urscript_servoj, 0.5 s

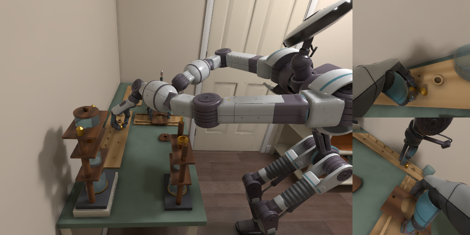R joints 107 69 -92 114 47 -56 59, 719 -340 25, 0 -1 -100, 100 0 0, 90, tips 21 2 154, 34 112 155, 9 112 155. L joints 109 -9 -89 44 43 -78 84, 940 -206 25, 0 0 -100, -91 -41 0, 10, tips 21 -40 153, 34 -70 155, 9 -72 154. Torso joints 383. Base. Camera 745 845 679, -10 -87 -49, -99 7 8
servoj([1.8652, 1.2051, -1.6024, 1.9920, 0.8174, -0.9755, 1.0359]) # right
rq_move(62) # right
set_thumb([0.021, 0.002, 0.154]) # right
set_index([0.034, 0.112, 0.155]) # right
set_middle([0.009, 0.112, 0.155]) # right
servoj([1.9101, -0.1635, -1.5510, 0.7690, 0.7448, -1.3646, 1.4670]) # left
rq_move(233) # left
set_thumb([0.021, -0.040, 0.153]) # left
set_index([0.034, -0.070, 0.155]) # left
set_middle([0.009, -0.072, 0.154]) # left
set_torso([0.383])
set_base([0.000, 0.000, 0.0000])

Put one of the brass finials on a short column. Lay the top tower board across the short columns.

rq_move(95) # right
set_thumb([0.021, 0.013, 0.154]) # right
set_index([0.033, 0.108, 0.155]) # right
set_middle([0.009, 0.106, 0.154]) # right
servoj([1.9161, -0.1602, -1.5460, 0.7778, 0.7462, -1.3736, 1.4657]) # left
rq_move(255) # left
set_thumb([0.022, -0.048, 0.151]) # left
set_index([0.033, -0.066, 0.153]) # left
set_middle([0.009, -0.069, 0.152]) # left
set_base([0.000, 0.000, 0.0002])
